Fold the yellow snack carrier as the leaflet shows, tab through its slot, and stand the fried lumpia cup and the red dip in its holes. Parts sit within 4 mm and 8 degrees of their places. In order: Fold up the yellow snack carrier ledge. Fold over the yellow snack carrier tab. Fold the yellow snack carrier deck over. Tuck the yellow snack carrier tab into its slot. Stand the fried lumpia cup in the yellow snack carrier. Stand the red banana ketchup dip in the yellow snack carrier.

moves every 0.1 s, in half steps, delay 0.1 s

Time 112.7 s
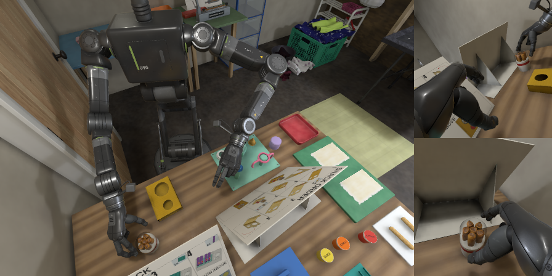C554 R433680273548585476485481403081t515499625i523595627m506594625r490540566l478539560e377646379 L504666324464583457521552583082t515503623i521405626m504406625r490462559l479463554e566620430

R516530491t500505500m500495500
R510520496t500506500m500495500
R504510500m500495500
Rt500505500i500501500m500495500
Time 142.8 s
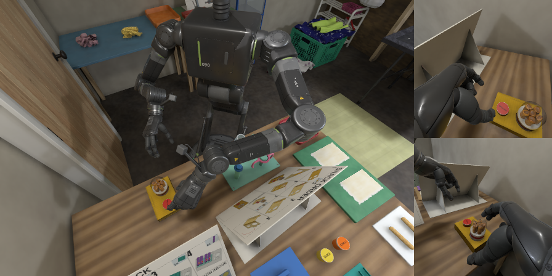C554 R448657354534581452455470416087t515496624i523597625m507598626r490540566l479540559e406659460 L464657302449585515534504594037t515489624i515418626m507456574r490460566l478460559e572612345

hold
hold
hold
hold
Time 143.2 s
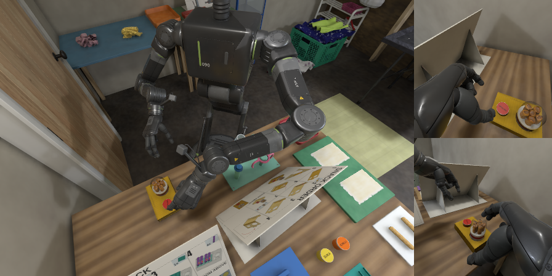C554 R448657354534581452455469416087t515496624i523597625m507598626r490540566l479540559e407659460 L464657302449585515534504594037t515489624i515418626m507456574r490460566l478460559e572612345

hold
hold
hold
hold
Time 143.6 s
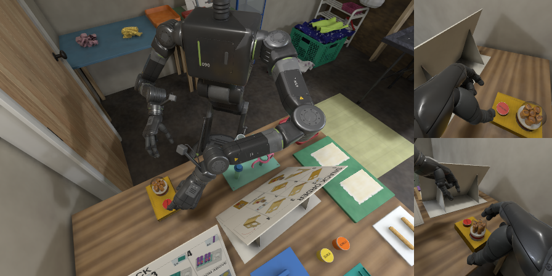C554 R448657354534581452455469416087t515496624i523597625m507598626r490540566l479540559e407659460 L464657302449585515534504594037t515489624i515418626m507456574r490460566l478460559e572612345

done
